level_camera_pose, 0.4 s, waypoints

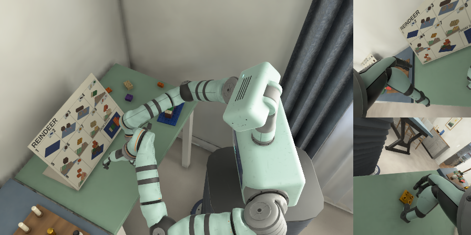R -168 1289 693, 7 100 2, 5 2 -100, 29, tips 13 11 91, 13 67 92, 5 37 62. L -209 1074 559, 0 100 0, 100 0 5, 81, tips 13 10 103, 18 -89 104, 3 -89 105. Base. Camera 1303, 0 81 58, 100 0 0
R458822423507600502505502400029t500500500i500500500m500500500 L448768390500600500600500505081t500500500i500500500m500500500 B500500500

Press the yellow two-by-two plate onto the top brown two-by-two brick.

R458827423507600503504503400029t499499500i500501500
